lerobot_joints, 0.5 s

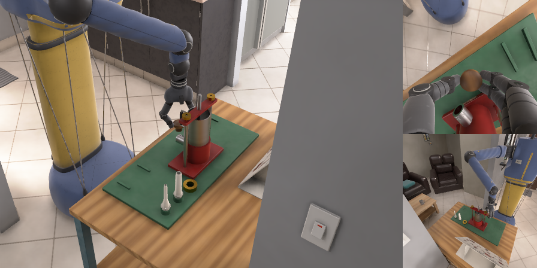R joints 94 28 -122 103 -60 -4 111, 716 -133 944, 1 0 -100, 61 79 0, 38, tips 0 -30 176, 15 30 177, -15 30 177. Torso joints 896. Base. Camera 1561 -1261 2030, -42 65 -63, 82 58 5
{"j1.pos": 94.5, "j2.pos": 28.4, "j3.pos": -122.2, "j4.pos": 103.5, "j5.pos": -59.9, "j6.pos": -3.8, "j7.pos": 110.5, "grip.pos": 25, "thumb_x.pos": 0.0, "thumb_y.pos": -30.2, "thumb_z.pos": 175.9, "index_x.pos": 15.2, "index_y.pos": 30.1, "index_z.pos": 177.5, "middle_x.pos": -15.2, "middle_y.pos": 29.7, "middle_z.pos": 177.5, "t1.pos": 895.7, "forward.pos": 0.0, "left.pos": 0.0, "turn_left.pos": 0.0}

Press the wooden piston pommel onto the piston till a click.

{"j1.pos": 105.5, "j2.pos": 29.4, "j3.pos": -122.6, "j4.pos": 104.4, "j5.pos": -63.2, "j6.pos": 6.5, "j7.pos": 86.5, "grip.pos": 15, "thumb_x.pos": 0.0, "thumb_y.pos": -5.3, "thumb_z.pos": 166.9, "index_x.pos": 15.2, "index_y.pos": 9.4, "index_z.pos": 171.5, "middle_x.pos": -15.2, "middle_y.pos": 9.9, "middle_z.pos": 171.5, "t1.pos": 893.3, "forward.pos": 0.0, "left.pos": 0.0, "turn_left.pos": 0.0}
